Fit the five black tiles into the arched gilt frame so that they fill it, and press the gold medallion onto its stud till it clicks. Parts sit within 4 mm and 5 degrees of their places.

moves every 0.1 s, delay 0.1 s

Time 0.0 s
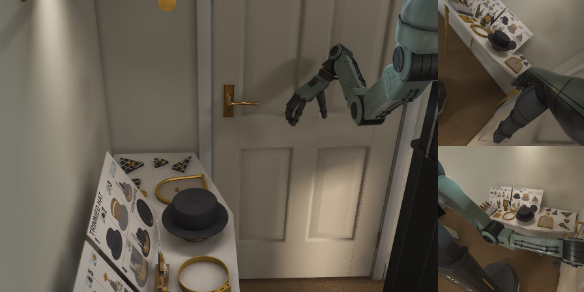C532 R585770730500600500407500463115t519487648i527625649m505626650r484626645e622723662

hold
Rm500498500
Ri497500500m500477498r500488501
Ri495500500m501448482r500451492
Ri494500499m502437455r502431465
Ri495500499m502456451r503443438
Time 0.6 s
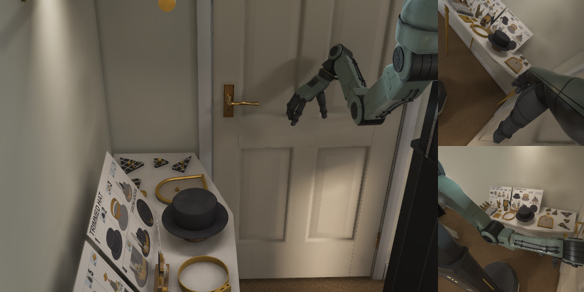C532 R585770730500600500407500463104t519487648i524625649m505596645r484604646e622723662

Rm502483467r504475447
Rm501496487
Rm500499493r500500492
Ri500501500m500500494
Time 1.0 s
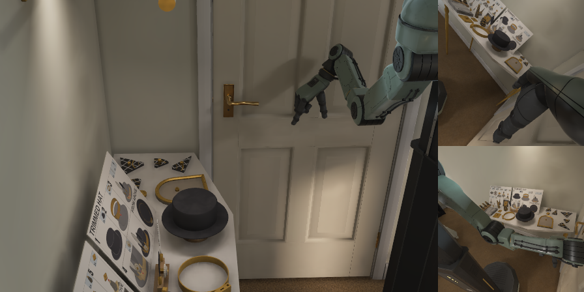C532 R585770730500600500407500463080t520487647i520620650m508553595r487548582e622723662

R495500497t500503501i500498500m500500496
R486499493t500507501i500494500
R472499485t500510501i500492500
R457498476t500510500i500491499
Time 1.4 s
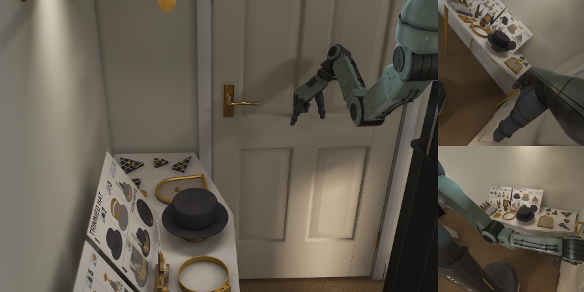C532 R583769729500600500407500463075t520490648i520616650m508553590r487548580e620724661

R448498468500500501500t500510500i500491500
R446498463t500510500i500490498
R448498460t500510499i500490492
R451497458499500501500t500510495i501490486
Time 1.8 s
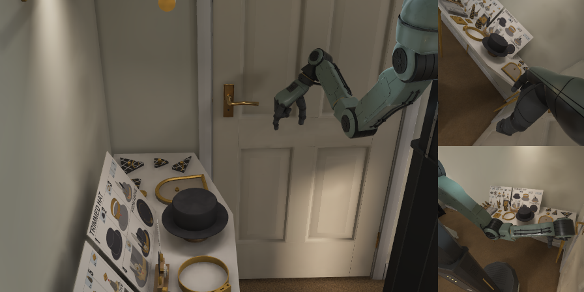C532 R562769716500600500407500463055t520504649i520603650m508553590r487548580e612730651

R453498455t500510488i502491484
R455498453t502511483i502492489
R457498451499500502500t502508485i502491495
R460498448t501508492i501491499
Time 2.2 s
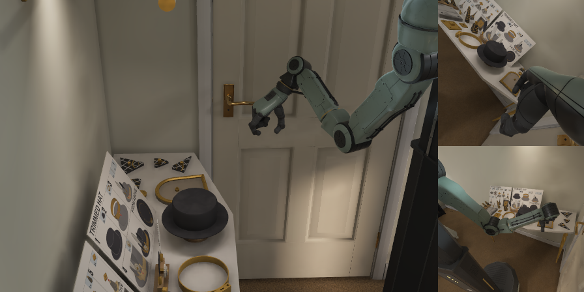C532 R538767693499600500407499463030t522521634i522588631m508553590r487548580e604737636

R464497446t500509497i500495500
R467497444t500509499i500495500
R469498442499500502500t500506500i500496500
R472498441t500501500
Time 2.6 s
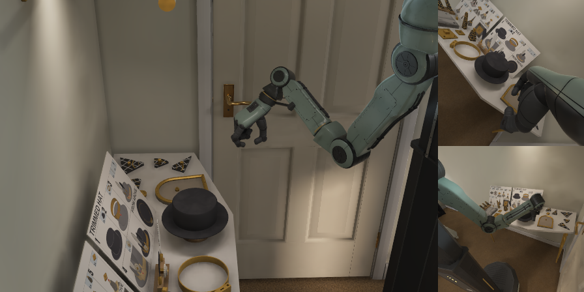C532 R524766672499600500407499463017t522530628i523581630m508552590r487548580e602741627

R476498440t500501500i500498500
R480498438t500502500
R484497437t500501500
R487497436499500502500t501503499i501496499m500500499r500501499
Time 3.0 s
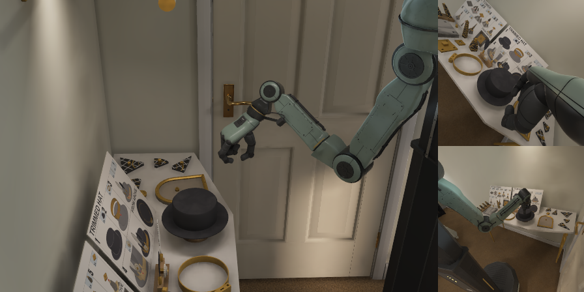C532 R513765645498600499407498463013t522533629i523577631m508552589r487548580e603744614

R491497436t500501500i500499500m500500501r500501500
R495498436t500502499i500498499m501500500
R499498435t500500501i500502500m500500501r500500501
R502497435
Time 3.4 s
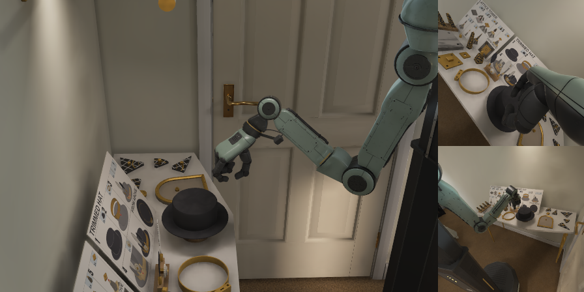C532 R509764617496600499407496463010t522535628i524576630m508552590r487549579e607747603

R506497435499499501500
R510497435498499502500
R515497438
R518498440499500501500
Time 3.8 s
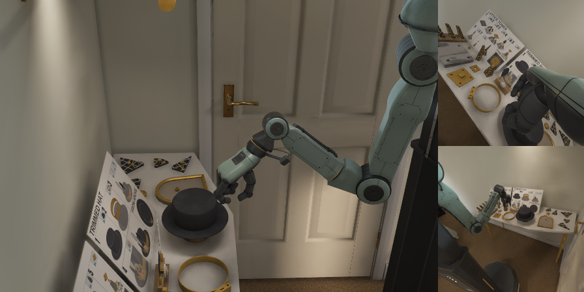C532 R511763588495600499407495463010t522535629i524577630m508552590r487549580e615749595

R521498443
R523497446
R522498454
R517499468498500501500
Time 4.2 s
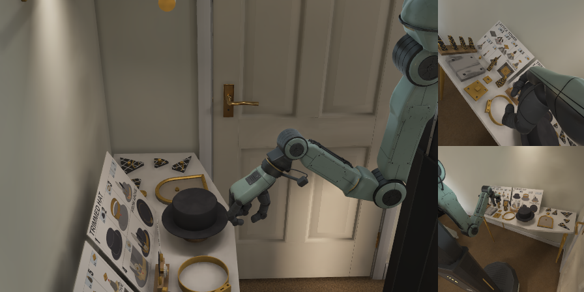C532 R521762562494600499407494463010t522535629i524577630m508552590r487549580e623750592

R510499482
R504500493
hold
hold
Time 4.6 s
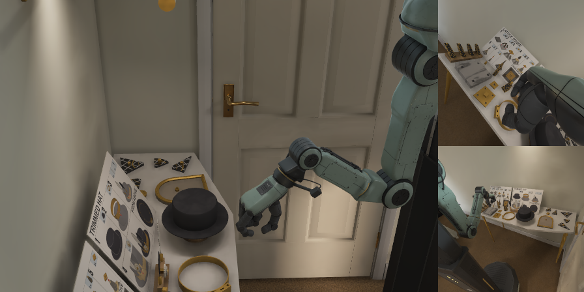C532 R526761553493600498407492464010t522535629i524577630m508552590r487549580e627750592

R500500500
hold
B500500497
B500500490
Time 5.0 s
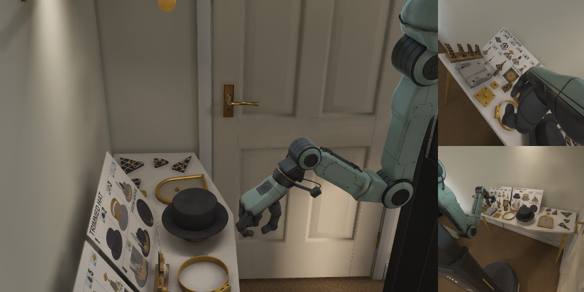C532 R526761553493600497407492464010t522535629i524577630m508552590r487549580e627750592

B500500482
B500500475
R500500501 B500500468
B500500461
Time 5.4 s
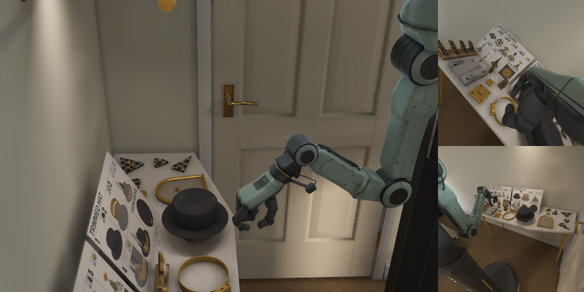C532 R523761560493600498405492469010t522535629i524577630m508552590r487549580e626750593

R500500501 B500500455
B500500450
B500500445
B500500441
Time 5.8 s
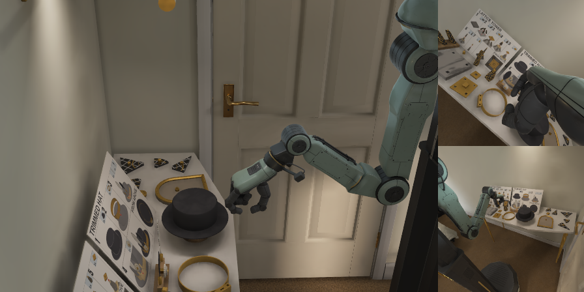C532 R519761579493600499402492483010t522535629i524577630m508552590r487549580e625750596

B500500438
B500500435
B500500434
B500500434
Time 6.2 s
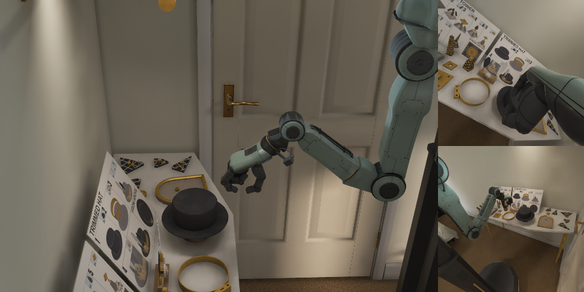C532 R517761604493600500400493502010t522535629i524577630m508552590r487549580e625750600

B500500434
B500500434
B500500436
B500500440
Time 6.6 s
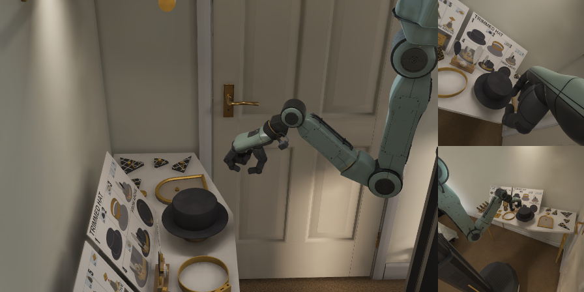C532 R521761634493600502403493525010t522535629i524577630m508552590r487549580e626750606

B500500443
B500500447
B500500452
B500500458
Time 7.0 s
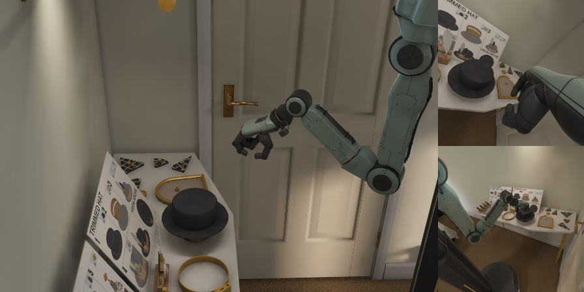C532 R527761652493600503408493539010t522535629i524577630m508552590r487549580e627750609

B500500465
B500500471
B500500478
B500500486
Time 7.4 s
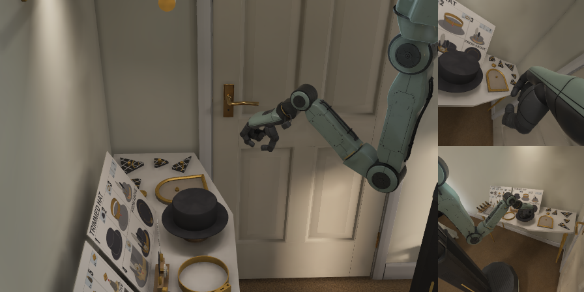C532 R533761664493600503413492548010t522535629i524577630m508552590r487549580e628750611

R499500499 B500500493
B503500499
B511500502
R499500500500500499500 B521500504
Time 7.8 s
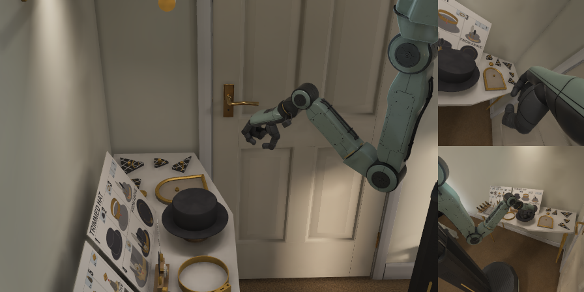C532 R534761666493600504413492549010t522535629i524577630m508552590r487549580e628750612

B530500505
R497502502 B539500507
B546500508
B552501509
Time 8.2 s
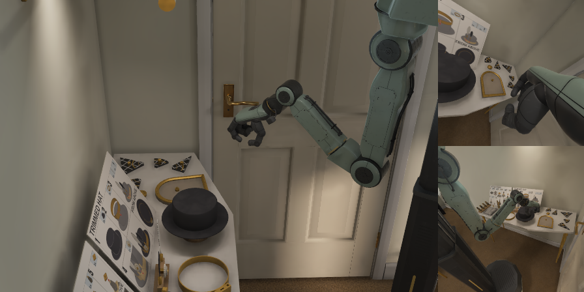C532 R517761673494600503412493548010t522535629i524577630m508552590r487549580e612750620

B556501510
B559500508
B559500507
B558501510
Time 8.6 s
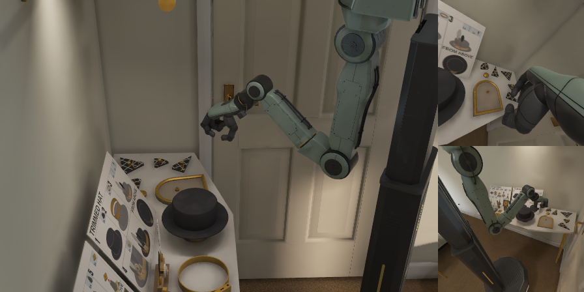C532 R496761680494600503411493546010t522535629i524577630m508552590r487549580e595750629

B555501510
B551500507
B545500505
B538500507
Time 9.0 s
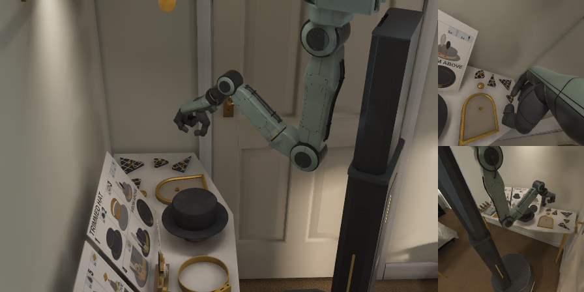C532 R471761688494600503410493543010t522535629i524577630m508552590r487549580e568750641

B530500505
B520500503
B510500502
hold
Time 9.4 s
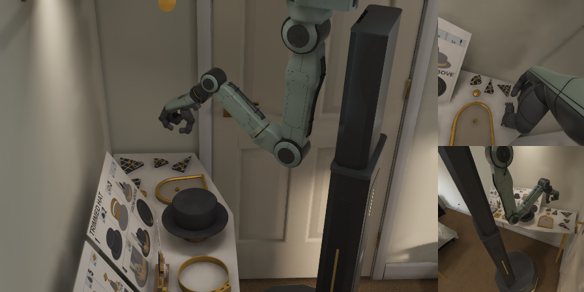C532 R461762691494600503410494542010t522535629i524577630m508552590r487549580e560750645

hold
hold
hold
hold
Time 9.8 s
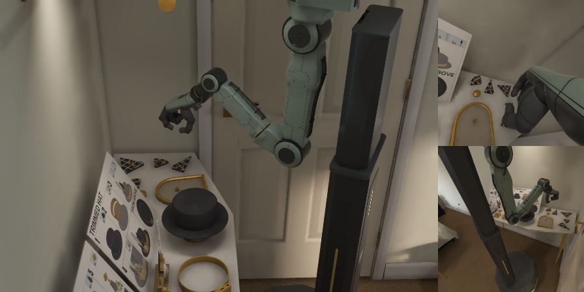C532 R462761691494600503410493542010t522535629i524577630m508552590r487549580e559750645

hold
hold
hold
R500502500
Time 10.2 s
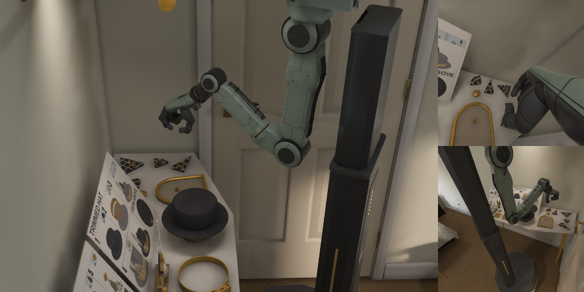C532 R462761691494600503410493542010t522535629i524577630m508552590r487549580e559750645

R500509500e500509500
R500517500e499518500
R500523500e500522500
R500526500e502521499
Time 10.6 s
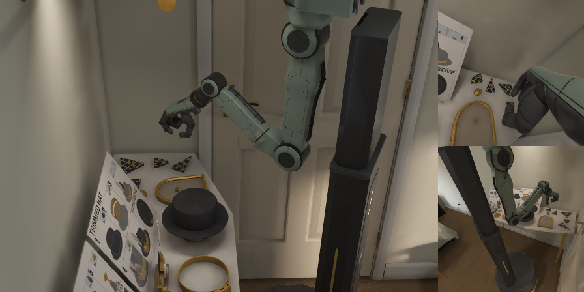C532 R462767691494600503410493542010t522535629i524577630m508552590r487549580e560754645

R500525500e502521499
R500522500e501521500
R500520500e500521500
R500519500e499521500
